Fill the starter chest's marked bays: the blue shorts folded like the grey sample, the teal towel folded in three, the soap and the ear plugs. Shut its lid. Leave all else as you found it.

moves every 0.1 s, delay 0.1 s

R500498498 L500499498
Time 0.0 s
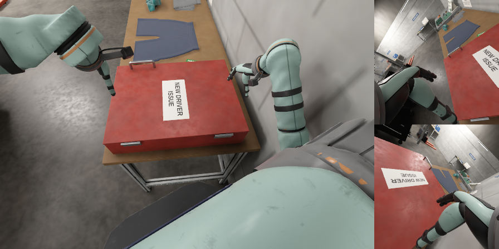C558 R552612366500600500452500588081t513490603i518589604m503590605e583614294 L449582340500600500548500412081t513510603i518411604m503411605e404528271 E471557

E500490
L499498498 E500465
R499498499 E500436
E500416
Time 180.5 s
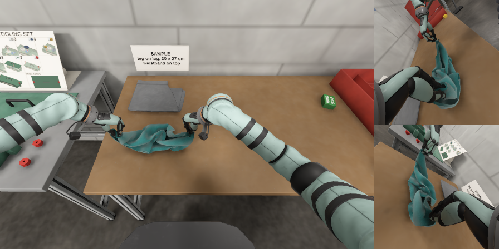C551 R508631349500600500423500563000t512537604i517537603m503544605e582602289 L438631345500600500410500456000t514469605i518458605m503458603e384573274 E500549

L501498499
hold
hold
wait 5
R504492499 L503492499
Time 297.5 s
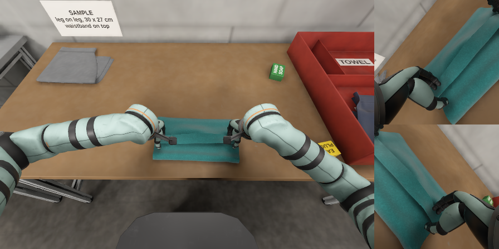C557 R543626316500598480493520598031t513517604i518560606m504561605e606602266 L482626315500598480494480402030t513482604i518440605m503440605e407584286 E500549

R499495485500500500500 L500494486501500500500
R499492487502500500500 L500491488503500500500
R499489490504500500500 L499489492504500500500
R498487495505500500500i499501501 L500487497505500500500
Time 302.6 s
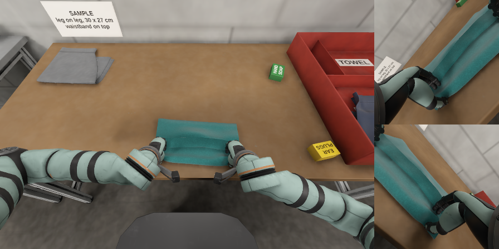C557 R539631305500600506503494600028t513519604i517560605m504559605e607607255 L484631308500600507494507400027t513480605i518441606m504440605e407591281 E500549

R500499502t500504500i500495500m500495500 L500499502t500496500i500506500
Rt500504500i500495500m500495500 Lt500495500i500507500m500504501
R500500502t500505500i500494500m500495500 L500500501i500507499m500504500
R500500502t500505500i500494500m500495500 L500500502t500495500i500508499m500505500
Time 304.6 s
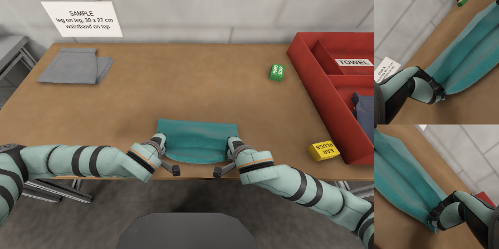C557 R540631309500600506503494600001t513527605i518540605m504541605e607606257 L484631311500600507494507400000t513471605i518460605m504457606e407590283 E500549

R500499500i495474483m501486492 L499499500
R500495501e500498505 L499495501
R500489503t506543475 L500489502
R500483506 L500483505
R500478508501500500500 L500479508501500500500
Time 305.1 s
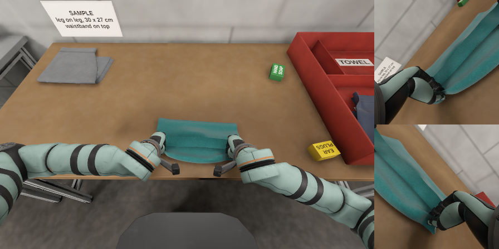C557 R540628309500600506503494600000t513527605i518540605m503541605e606606259 L484628312500600507494507400000t513471605i518460605m504457606e407588283 E500549

R500477511501499500500i495473482 L500477510501499500500e502487510
R499477514501498500500m502486491 L500475512502498500500
R500477517502498499500 L500476515
R500478519502498499500 L500477516501499500500
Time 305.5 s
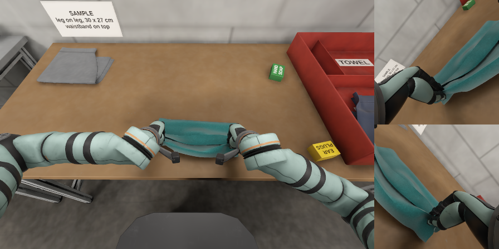C557 R539619315500600508501492600000t513528605i518541605m503541605e604604265 L484618317500600509495509400000t513471605i518460605m504457606e408583288 E500549

R500479520502498500500e499488520 L499477517502499500500
R500478519502498500500 L499477517502499500500
R500477518502499500500 L500476516503499500500
R500477517504499500500 L500476516504499500500
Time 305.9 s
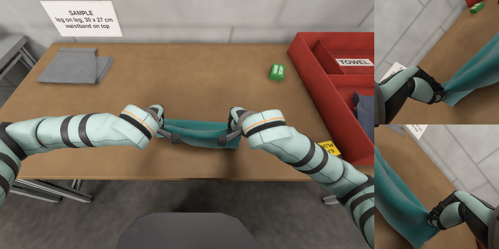C557 R539609324500599510498490599000t513528605i518541605m503541605e603599273 L483608325500599511497511401000t513471605i518460605m504457606e409577291 E500549

R500477516505500500500 L499477516505500500500
R500477516505500500500 L499477515505500500500
R500476516505500500500 L499477516505500500500
R500477516504500500500 L500478516505500500500
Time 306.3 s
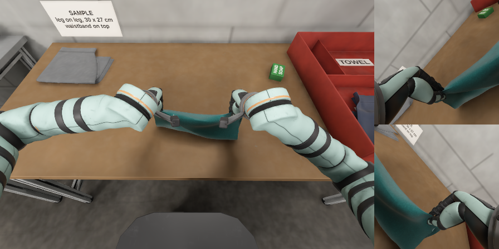C557 R539599332500599517498483599000t513528605i518541605m503541605e602595279 L483598333500598517497517402000t513471605i518460605m504457606e409572294 E500549

R500477516504500500500 L500477516505500500500
R500477516505500500500 L500478516504500500500
R500477516505500500500 L500478516505500500500
R500477516505500500500 L500478516505500500500
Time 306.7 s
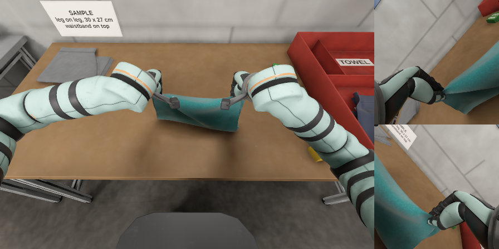C557 R540590340500597523498477597000t513528605i518541605m503541605e600590285 L483589341500597524497524403000t513471605i518460605m504457606e410567296 E500549

R500477516506500500500 L500477517505500500500e501487505
R500477517506500500500 L499477517505500500500
R500477517505500500500 L499477516506500500500
R500477516505500500500 L500477516506500500500
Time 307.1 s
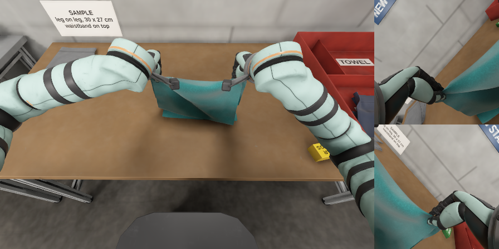C557 R540580348500595530498470595000t513528605i518541605m503541605e598584290 L483579349499595531497531405000t513471605i518459605m504457606e411562298 E500549

R499477516506500500500 L500478516505500500500
R500477517506500500500 L500478516505500499500
R500478517506500501500 L500479517506500500500
R500479518506500501500 L500479518506500500500
